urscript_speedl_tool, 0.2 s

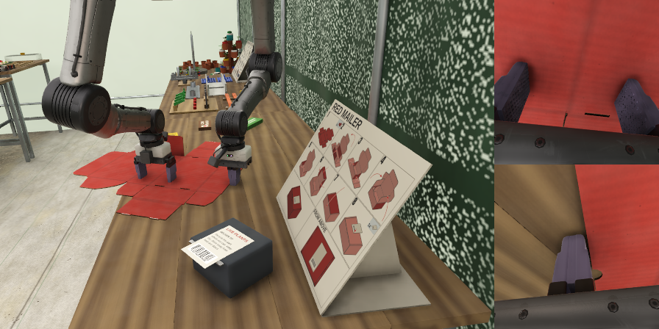R -55 464 989, 0 100 -1, -95 0 32, 0. L -299 462 1039, 0 100 0, 95 0 -32, 94. Base. Camera 1277, -2 39 92, 100 4 0

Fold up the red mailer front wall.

speedl(in_tool([-0.002, 0.029, 0.000, 0.00, 0.00, 0.00]), a=5) # right
rq_move(255) # right
speedl(in_tool([0.000, 0.000, 0.000, 0.00, 0.00, 0.00]), a=5) # left
rq_move(1) # left
set_base([0.000, 0.000, 0.00])
